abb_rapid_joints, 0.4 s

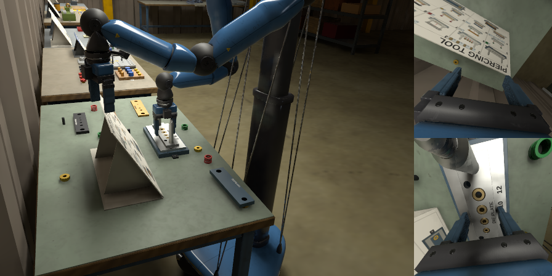R joints 4 -24 114 0 -90 -79, 286 -230 52, 0 0 -100, -97 26 0, 64. L joints -21 49 67 0 -115 21, 639 -3 326, 0 0 -100, 0 100 0, 94. Torso joints 845. Base. Camera 986 918 691, -57 -69 -44, -79 61 5
T_ROB_R: MoveAbsJ [4.0,-23.7,113.9,0.1,-90.0,-79.1], vmax, fine, tool0;
T_ROB_R: g_MoveTo 63.9;
T_ROB_L: MoveAbsJ [-21.4,48.7,66.5,0.0,-115.2,21.4], vmax, fine, tool0;
T_ROB_L: g_MoveTo 94.0;
Set_torso [845.0];
Set_base [0.0,0.0,0.0];

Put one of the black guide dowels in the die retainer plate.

T_ROB_R: MoveAbsJ [8.9,-16.5,114.5,-1.8,-99.8,-76.4], vmax, fine, tool0;
T_ROB_R: g_MoveTo 33.9;
T_ROB_L: MoveAbsJ [-21.4,48.8,66.2,0.0,-115.0,21.4], vmax, fine, tool0;
